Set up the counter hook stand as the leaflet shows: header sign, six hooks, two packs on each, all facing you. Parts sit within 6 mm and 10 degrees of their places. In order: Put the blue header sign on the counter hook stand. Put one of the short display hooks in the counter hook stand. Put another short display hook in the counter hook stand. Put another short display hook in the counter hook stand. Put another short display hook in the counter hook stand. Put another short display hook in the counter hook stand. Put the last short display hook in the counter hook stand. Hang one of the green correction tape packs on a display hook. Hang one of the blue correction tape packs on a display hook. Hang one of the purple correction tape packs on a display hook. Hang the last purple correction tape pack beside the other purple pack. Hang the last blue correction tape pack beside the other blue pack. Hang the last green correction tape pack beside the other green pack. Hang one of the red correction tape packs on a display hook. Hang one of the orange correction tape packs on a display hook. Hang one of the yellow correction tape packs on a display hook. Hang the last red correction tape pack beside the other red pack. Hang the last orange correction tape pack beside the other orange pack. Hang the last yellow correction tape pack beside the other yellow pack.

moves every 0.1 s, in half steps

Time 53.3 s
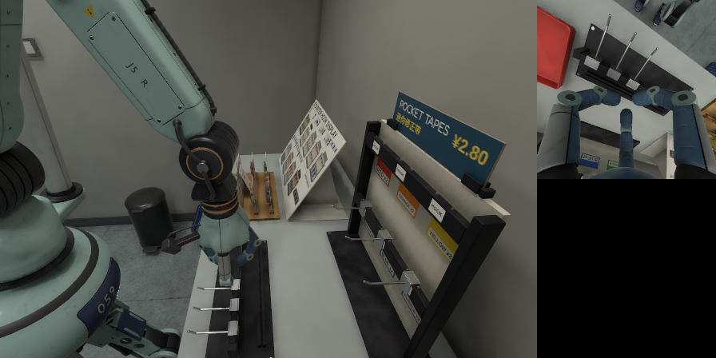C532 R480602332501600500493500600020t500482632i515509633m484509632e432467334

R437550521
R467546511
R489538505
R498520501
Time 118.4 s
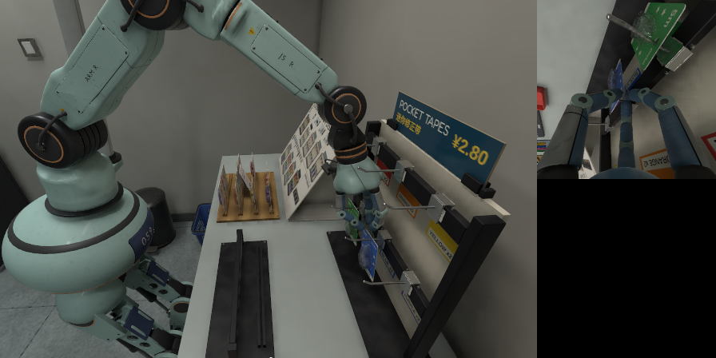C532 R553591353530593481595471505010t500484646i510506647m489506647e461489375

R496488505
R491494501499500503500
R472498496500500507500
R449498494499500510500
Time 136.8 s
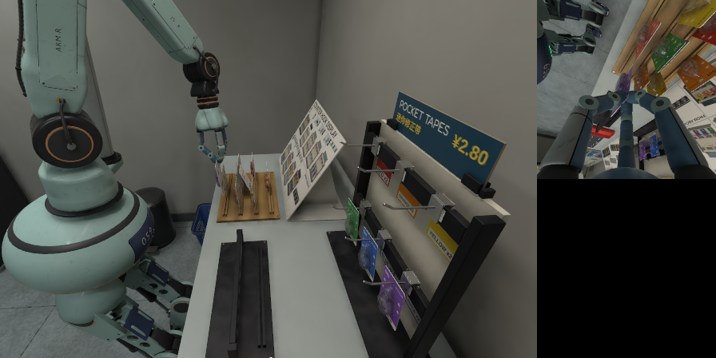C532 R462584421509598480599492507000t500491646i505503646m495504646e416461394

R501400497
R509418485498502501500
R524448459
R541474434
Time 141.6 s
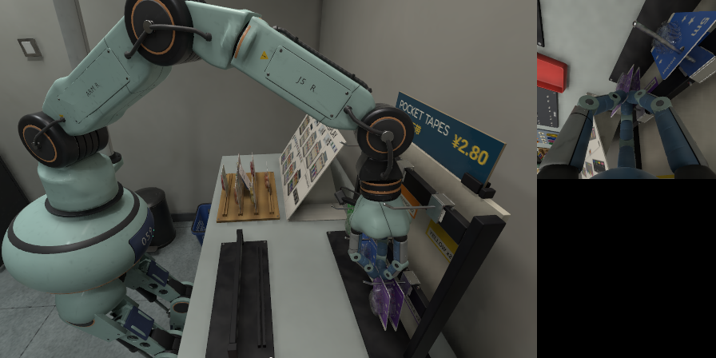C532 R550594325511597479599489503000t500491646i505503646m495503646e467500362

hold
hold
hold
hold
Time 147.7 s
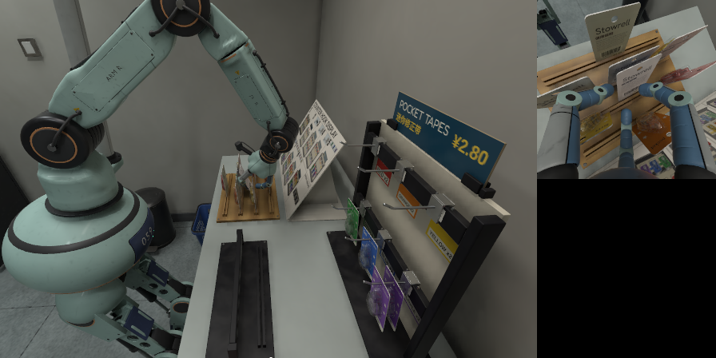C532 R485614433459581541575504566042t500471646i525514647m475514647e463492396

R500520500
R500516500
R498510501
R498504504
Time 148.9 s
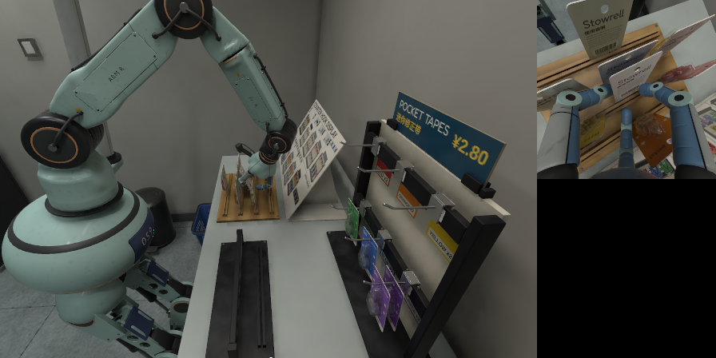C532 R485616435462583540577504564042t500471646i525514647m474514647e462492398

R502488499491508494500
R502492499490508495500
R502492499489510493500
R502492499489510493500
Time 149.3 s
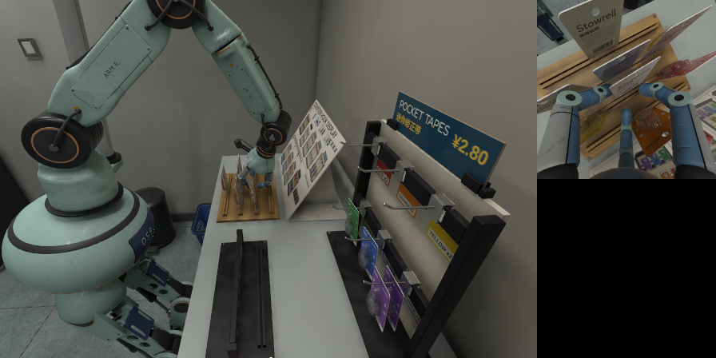C532 R486614435469588536581505558042t500471646i525514647m474514647e459488398

R502490499490508495500
R503492501490508495500
R503494501489510493500
R502494499489510493500
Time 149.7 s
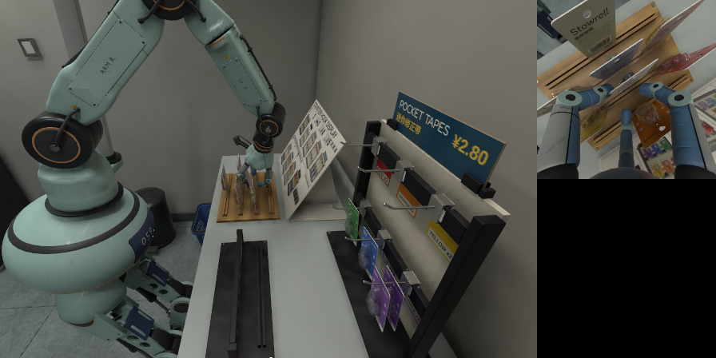C532 R487613434474591531585506553042t500471646i525514647m474514647e455485399

R501492497490508495500
R502492499490508495500
R501494502490510495500
R503496501487510494500
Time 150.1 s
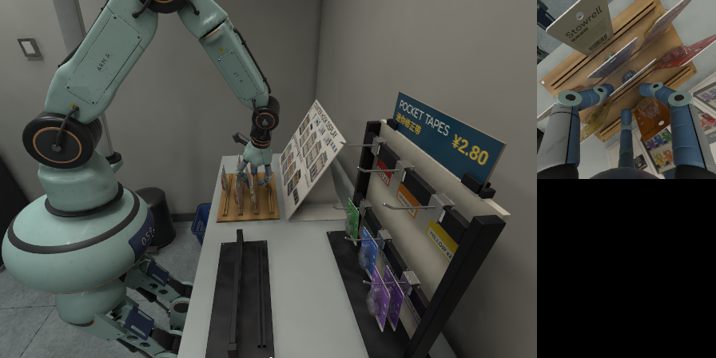C532 R487611434480595525588506546042t500471646i525514647m474514647e452482401

R502494499487508494500
R502494499489508493500
R502494499490510495500
R502494499490510495500
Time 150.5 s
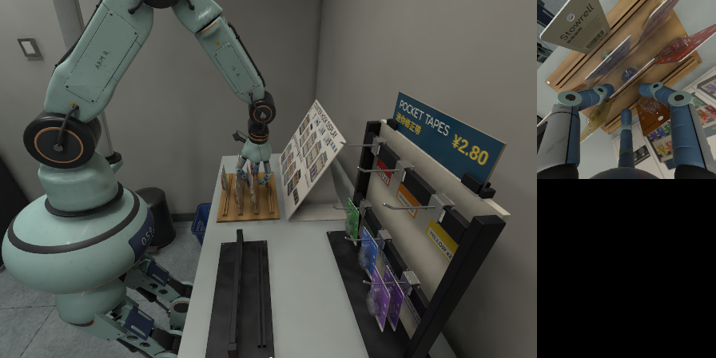C532 R488610433486598517592506538042t500471646i525514647m474514647e449480402

R502494499489508493500
R502494499490508492500
R501494502490510492500
R501494502489510493500
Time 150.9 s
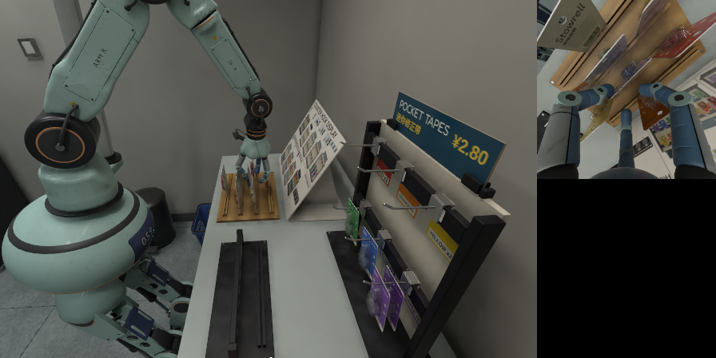C532 R488609433492599511594504533042t500471646i525514647m474514647e446478403

R502494499490508495500
R502494499490508495500
R502496499490510495500
R503496501490510495500
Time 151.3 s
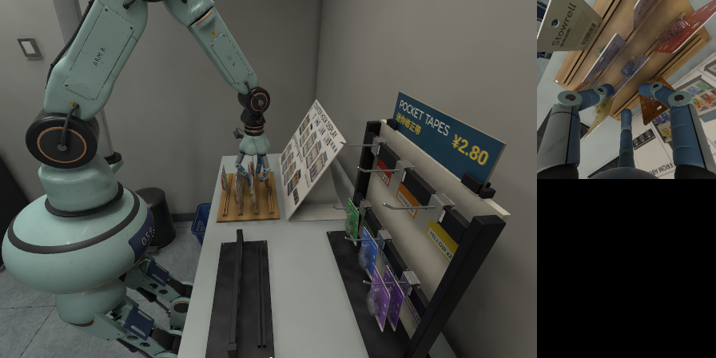C532 R489608432497600502597503525042t500471646i525514647m474514647e444477405

R501494502487510494500
R501494502487510494500
R502496499489508493500
R502496499490508495500
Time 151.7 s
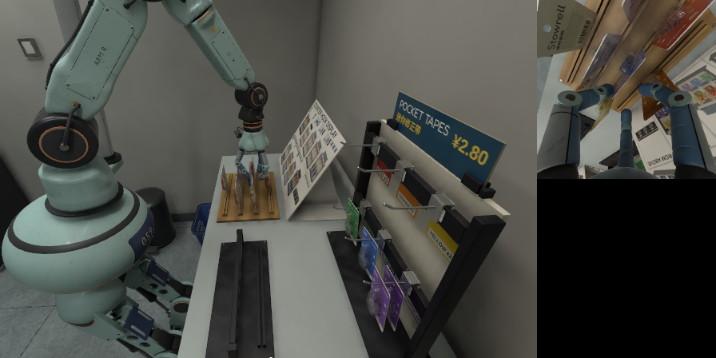C532 R489607432501600493598500517042t500471646i525514647m474514647e443477407

R502496499490510495500
R503496501490510492500
R500494500490508492500
R500494500489508493500
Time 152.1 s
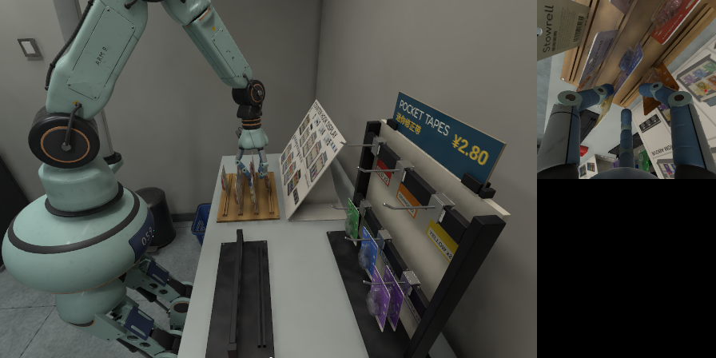C532 R490605432505599485599496511042t500471646i525514647m474514647e442477409

R503496501491508494500
R503498501492506495500
R500498500495504496500
hold
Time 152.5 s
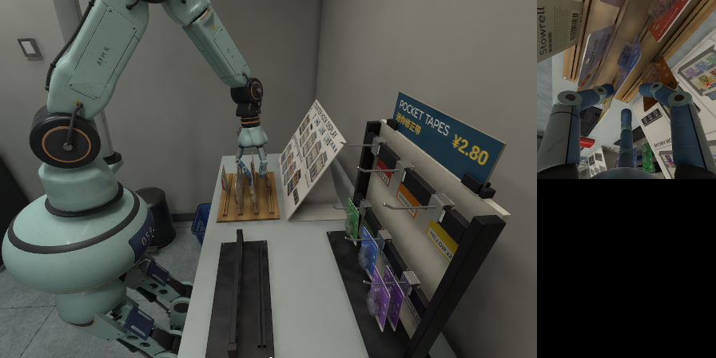C532 R490605432508598479600493506042t500471646i525514647m474514647e441477411

hold
hold
R497500507t500511500i490494500m511494500
R493500516t500512500
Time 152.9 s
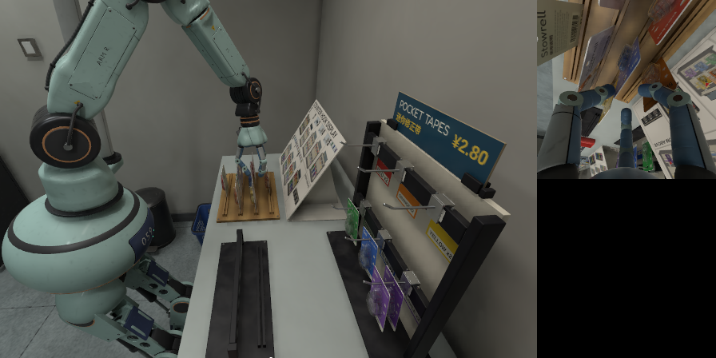C532 R490605433508597479600493506033t500476647i522512647m478512647e441477411

R491498520t500506500i495497500m505497500
R492498521t500505498i492496497m507496497
R492498521t500501500i498499499m502499499
R491500523t500506498i491495496m509495496
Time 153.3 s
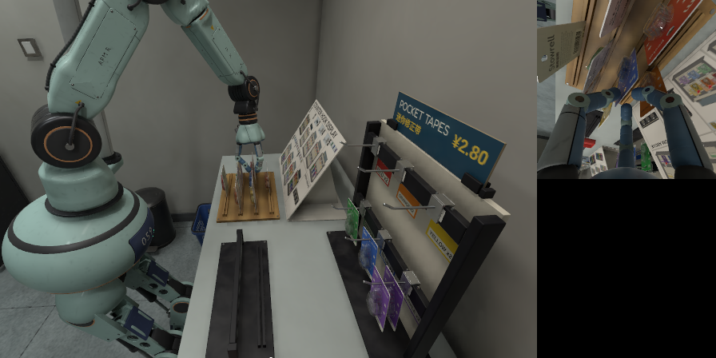C532 R488604437508597479600493506018t500482646i514508646m485508646e440478413

R491500523t500510496i487493493m513492493
R491498523t500514493i483490490m517490490
R492498521t500496502i505503503m495503503
R492500521501500502500t500496502i504503503m496503503
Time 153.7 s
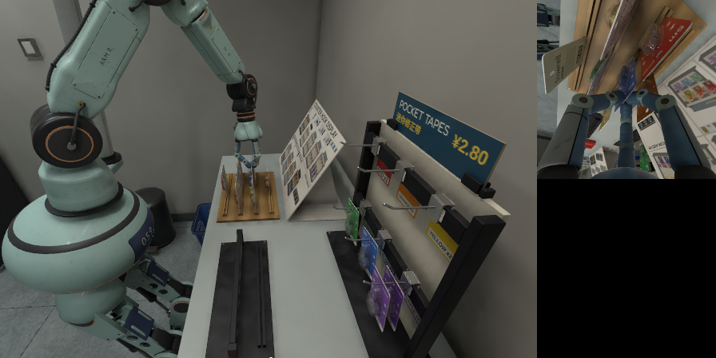C532 R486604442508597479600493506005t500487644i508504643m492504643e440478416

R492500521t500500501i500500501m500500501
R493498519t500498502i505503503m495503503
R495498510
R498500504
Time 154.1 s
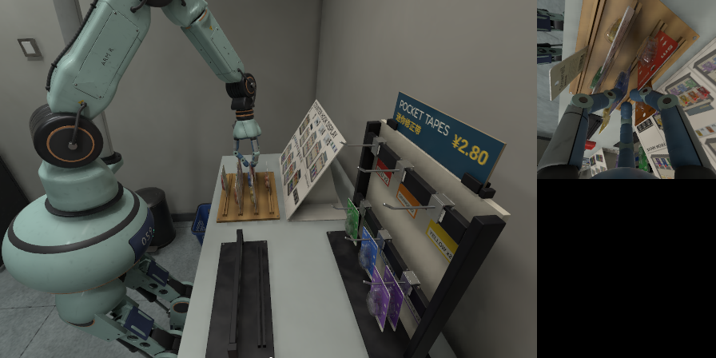C532 R485604446508598480600493506015t500484647i513508646m487508646e439479417

hold
Rt500499500
hold
R499500503
R500500507
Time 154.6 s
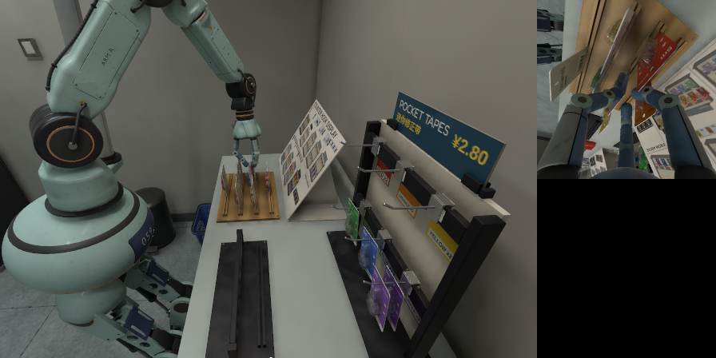C532 R485604446508598480600493506017t500483647i514508647m485508647e439479418

hold
hold
hold
Rt500505500i495497500m505497500
hold
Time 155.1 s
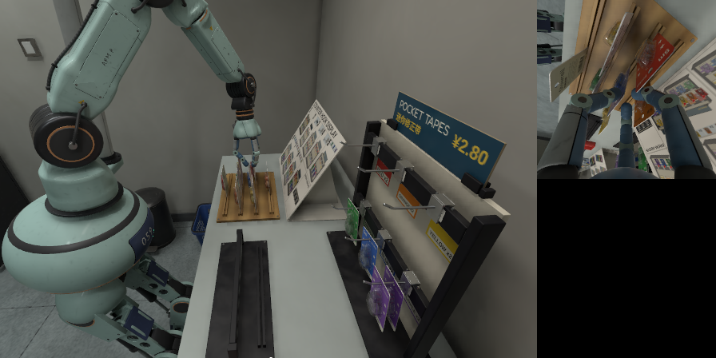C532 R485604447508598480600493506017t500483647i514509647m485508647e439479418

Rt500505500
Rt500505500i495497500m505497500
Rt500505500i495497500m505497500
Rt500505500i495497500m505497500
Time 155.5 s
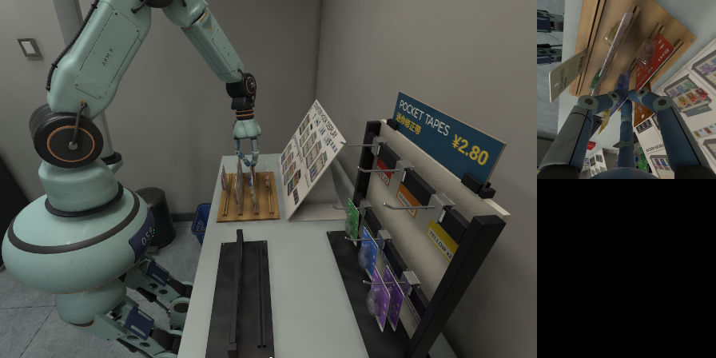C532 R485604447508598480600493506004t500490647i508505648m491505648e439479418

Rt500503498i496497497m504497497
Rt500508495i490493493m510493493
R500500500t500514491i484489487m517489487
Rt500516491i483489487m518489487
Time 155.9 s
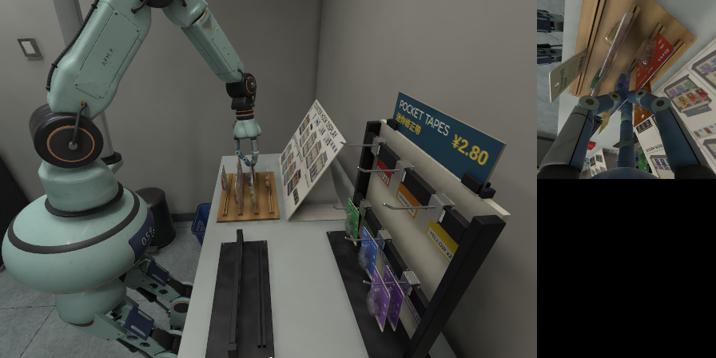C532 R485604447508598480600493506000t500491646i506504646m494504646e439479418

R500494500
R500484500i483489487m518489487
R498466501t500514492
R498446501
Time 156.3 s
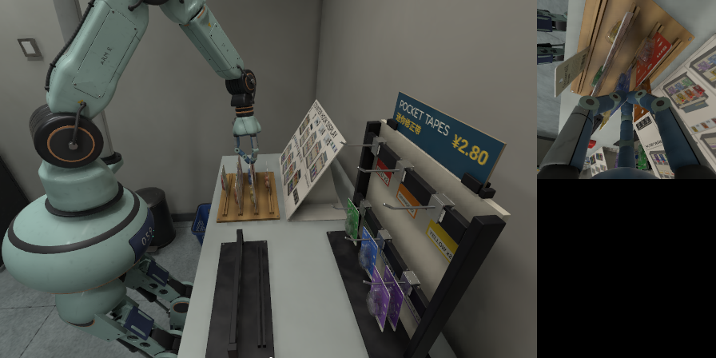C532 R485601446508598480600493506000t500492646i505504646m494504646e438477416

R500424500
R500404500
R500398500
R501402497
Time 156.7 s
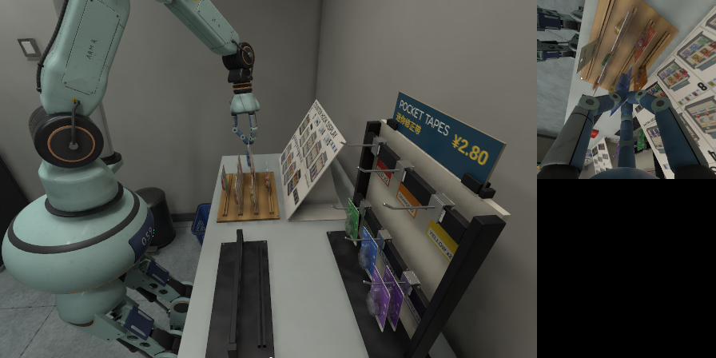C532 R484580447508598480600493506000t500492646i505504646m494504646e430470409

R507422481498500501500
R518450453
R528478424
R533496406499500503500
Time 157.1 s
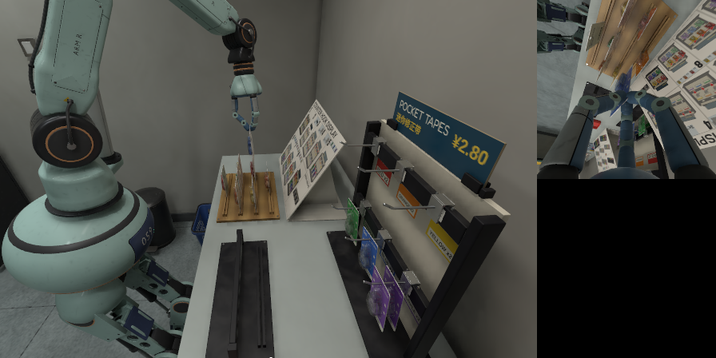C532 R487569440508598480600493506000t500492646i505504646m494504646e425465401

R535502398
R537504397498500501500
R537508397497500502500
R537512397
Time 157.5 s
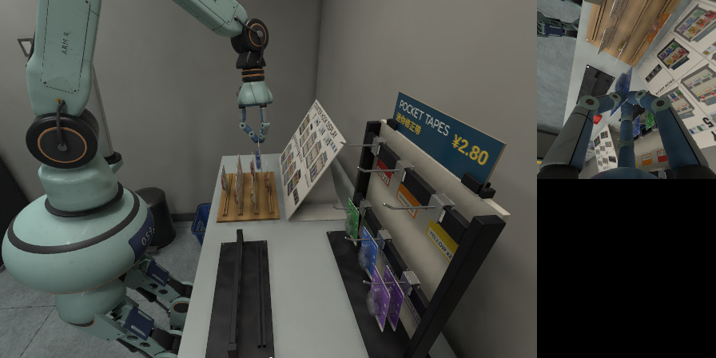C532 R495570415506598480600496506000t500492646i505504646m494504646e425464394

R537518397498502501500
R537522397498502501500
R536530399498500501500
R535536402498500501500
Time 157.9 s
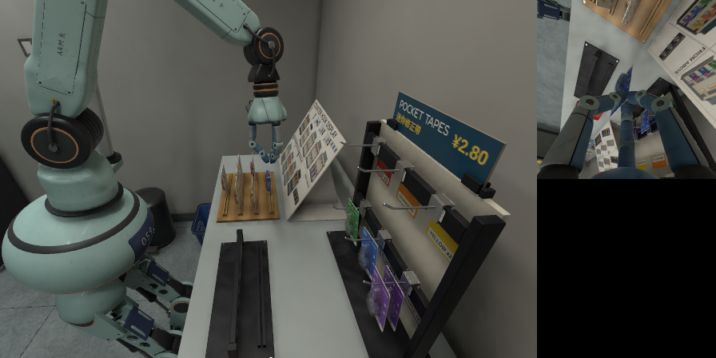C532 R502574392504598480600497506000t500492646i505504646m494504646e430465389

R535538405498500501500
R535542405498500501500
R535542402498500501500
R535544402
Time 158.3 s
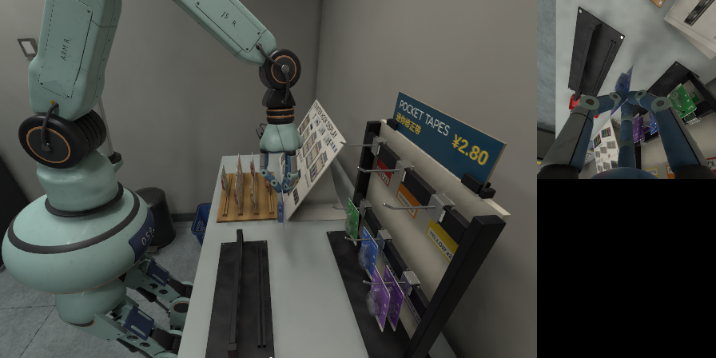C532 R510583371502598480600499505000t500492646i505504646m494504646e439470383

R537542406498500501500
R541542411
R551534428
R564524455497500499500
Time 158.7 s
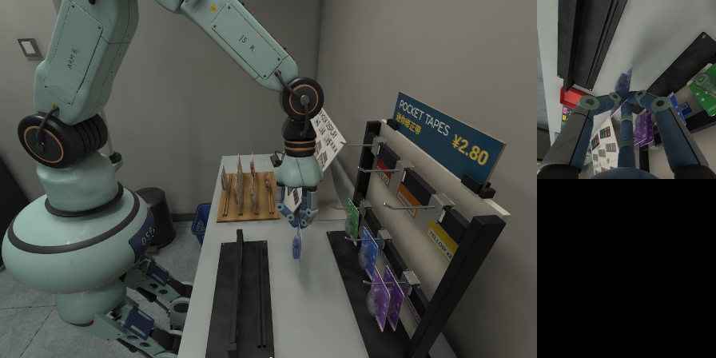C532 R517590354501598480600500505000t500492646i505504646m494504646e450478376

R564514478
R552506496
R530502502
R511500503
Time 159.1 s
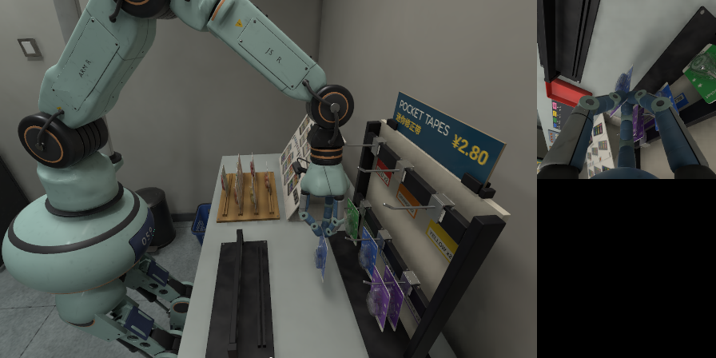C532 R529593349501598479600500505000t500492646i505504646m494504646e457485374

R503500501
hold
hold
R514496503499500503500
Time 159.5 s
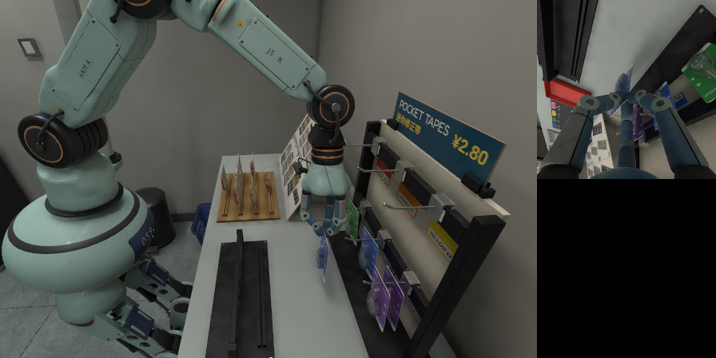C532 R530593349501598478600500505000t500492646i505504646m494504646e457485374

R527494505500500504500
R538494507500500507500
R542494507500498507500
R534498505
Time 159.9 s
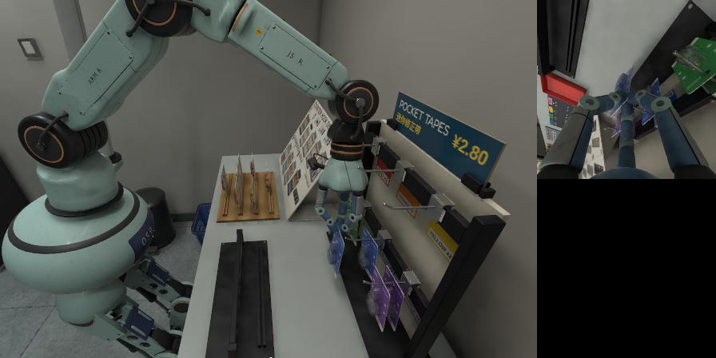C532 R538591351497598479600505506000t500492646i505504646m494504646e463491375

R522504501
R516508499
R517510501501500497500
R515512502500500496500
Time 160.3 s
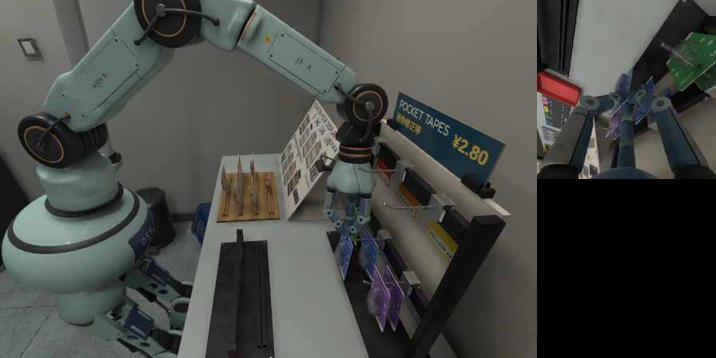C532 R542593351498598479600504506000t500492646i505504646m494504646e466495374

R515508502500500493500
R517506501501500490500
R516504499501500490500
R514502500501500490500
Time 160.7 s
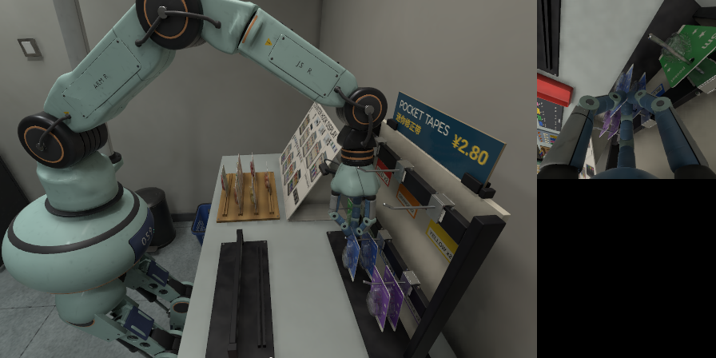C532 R546594351504598479600497506000t500492646i505504646m494504646e466496374

R513500501501500487500
R513500501501502487500
R512502500501502490500
R507502500
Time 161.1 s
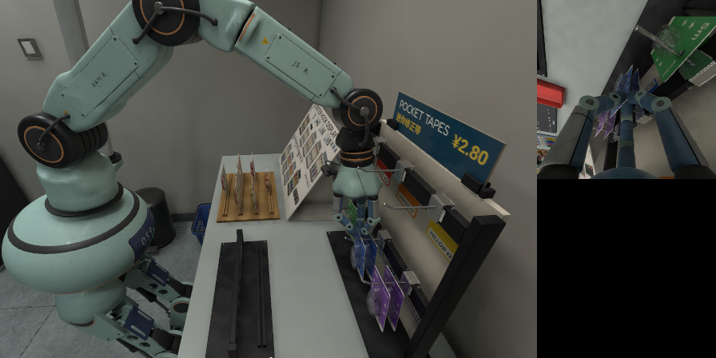C532 R548595351511597479599490505000t500492646i505504646m494504646e465495374

hold
hold
hold
Rt500495499i503501501m497501501
hold
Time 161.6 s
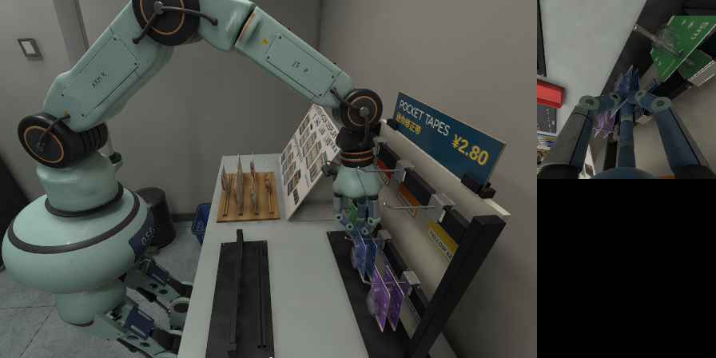C532 R549595351511597479599489505000t500492646i505504646m494504646e465494374

Rt500495499
Rt500494499
Rt500497501
Rt500499501
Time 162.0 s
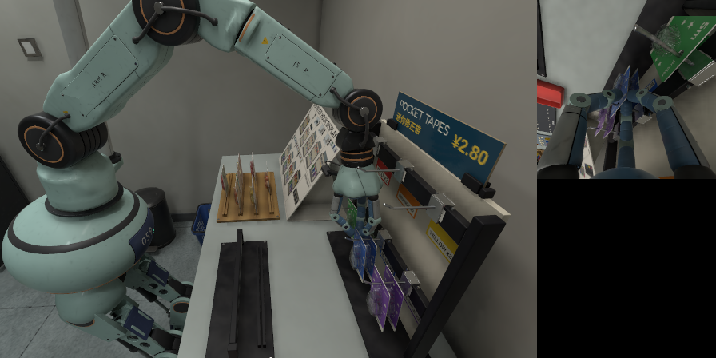C532 R549595351511597479599489505008t500484645i508505647m491505647e465494374

hold
Rt500501501
hold
hold
hold
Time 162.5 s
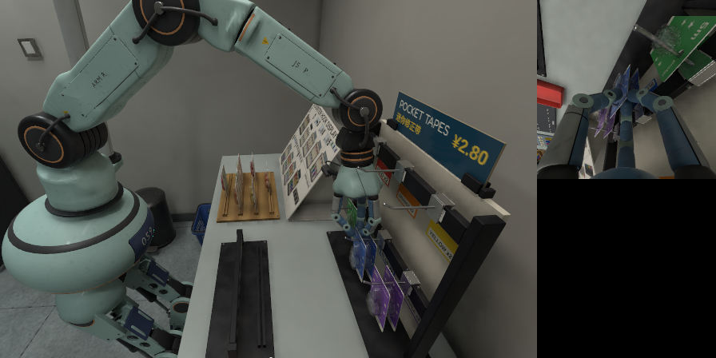C532 R548595351511597479599489505007t500485647i508505647m491505647e465494374

R500490504
R498480508
R499474510
R498478508
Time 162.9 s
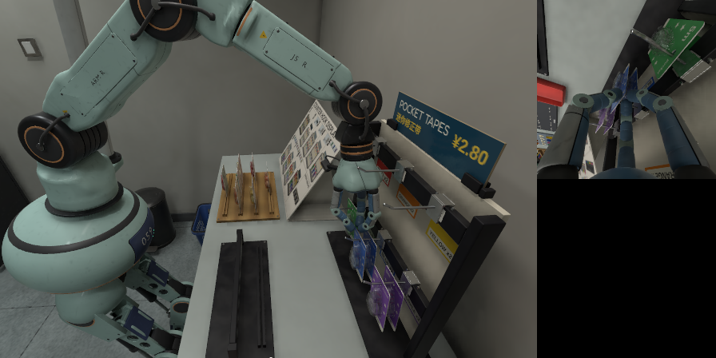C532 R548591353511597479599489505007t500485647i508505647m491505647e464493375

R496486505
R491496501
R471500499
R447498495499498503500
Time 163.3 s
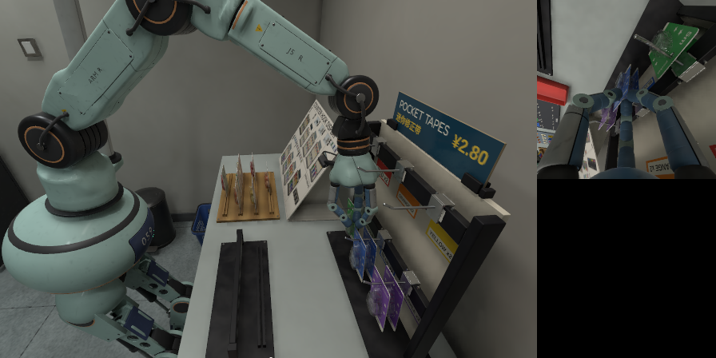C532 R545590353511597479599489505007t500485647i508505647m491505647e462490376

R423496494
R406496498499498503500
R405494517
R411496542499500503500
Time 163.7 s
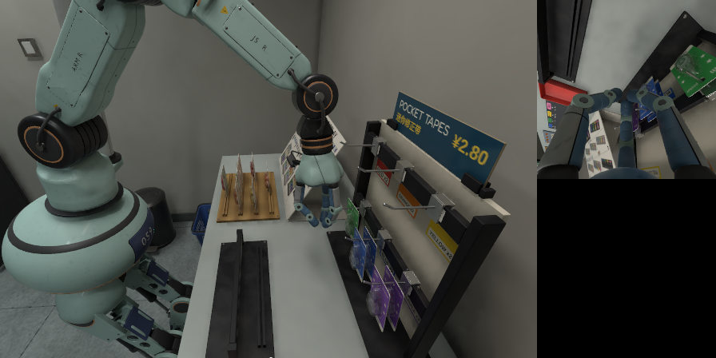C532 R526589354511597479599490507007t500485647i508505647m491505647e450478377

R427498567
R443498586
R448496594502500503500
R449498596
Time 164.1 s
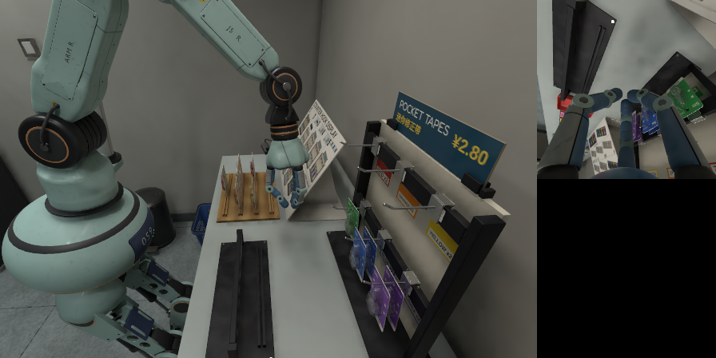C532 R512588371510597479599491507007t500485647i508505647m491505647e441471383

R451498595
R453498594
R451498595
R449498596
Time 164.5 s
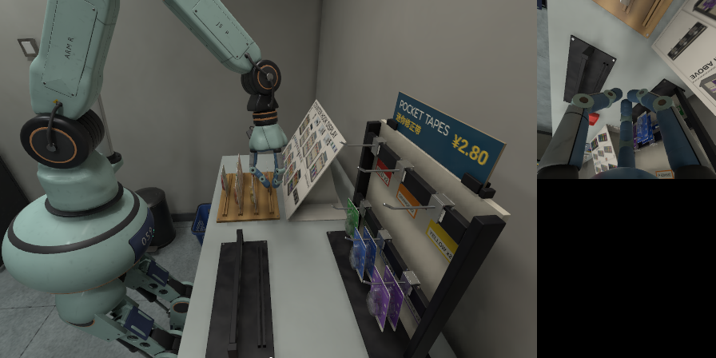C532 R502588392509597479599492507007t500485647i508505647m491505647e435468390

R449498596
R449498596
R449498596
R451498595
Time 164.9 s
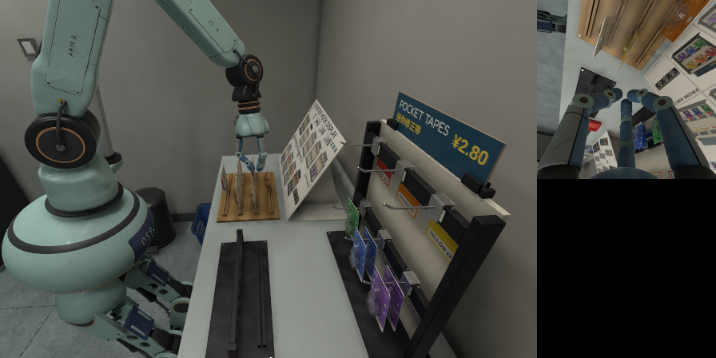C532 R491587412510597479599492507007t500485647i508505647m491505647e430467397

R451498595
R451498595
R450500593
R452502589
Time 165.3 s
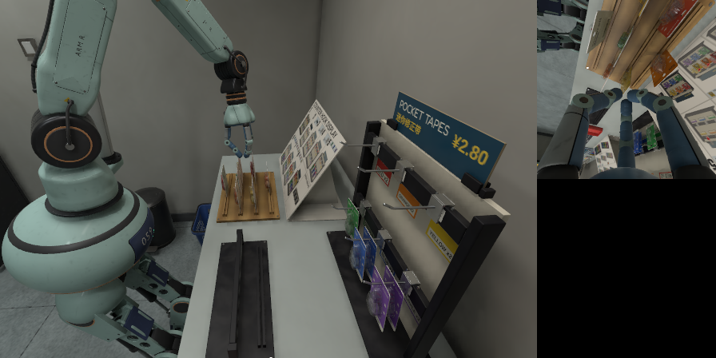C532 R480587433509597479599492507007t500485647i508505647m491505647e427467404

R461518577504502502500
R470536557
R484542531501500502500
R495534510
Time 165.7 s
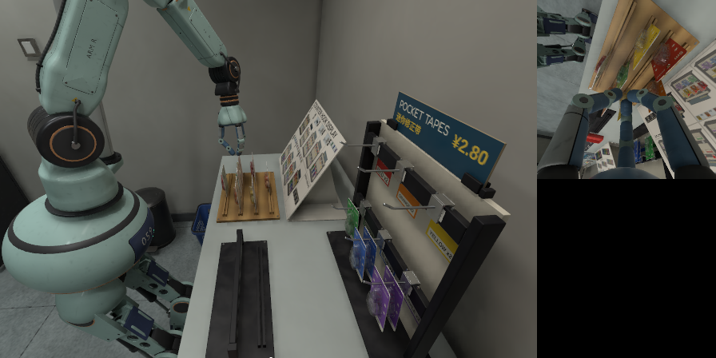C532 R473593445509597479600493506007t500485647i508505647m491505647e429470412

R501518502
R502506499
hold
hold
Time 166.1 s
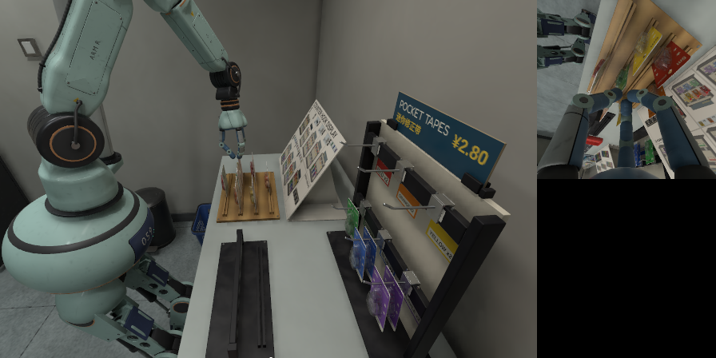C532 R473596445508598480600493506007t500485647i508505647m491505647e430472413

R500510496t500498500i507503500m494504500
R500520493
R500526493i506503500
R500528493
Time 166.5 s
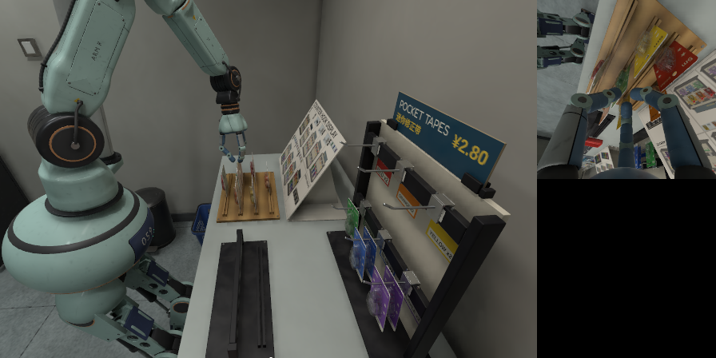C532 R474599444508598480600493506016t500483647i514508647m486508647e432473414

R500524493
R501520494
R501512497
hold
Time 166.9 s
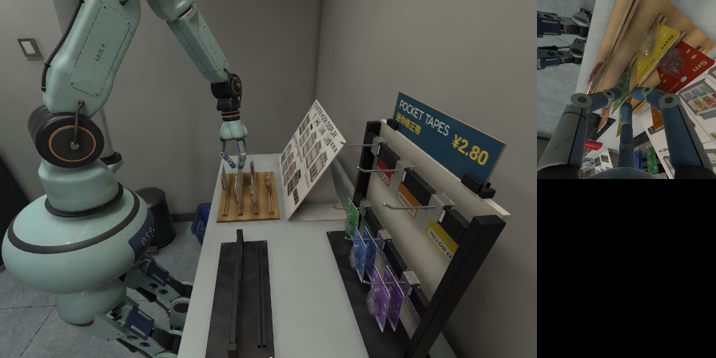C532 R474604443508598480600493506018t500483647i515508647m485509647e434474416

hold
Rt500505500i496498500m505497500
hold
Rt500505500i495498500
Rt500505500i495497500m505497499
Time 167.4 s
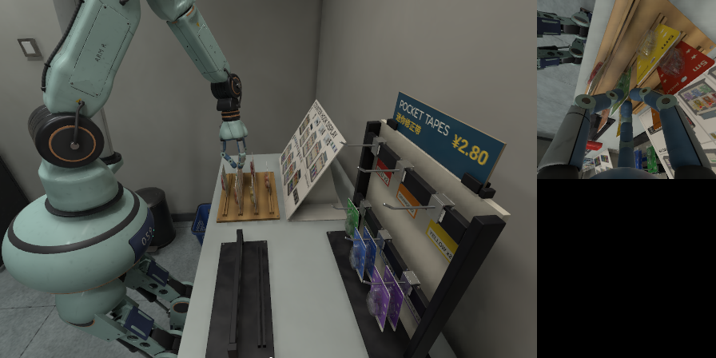C532 R474603443508598480600493506009t500487647i512507647m490506647e434474416

Rt500505500i495497500m505497500
Rt500505500i495497500m505497500
Rt500500499i499499500m505497500
Rt500506496i493495495m507495495
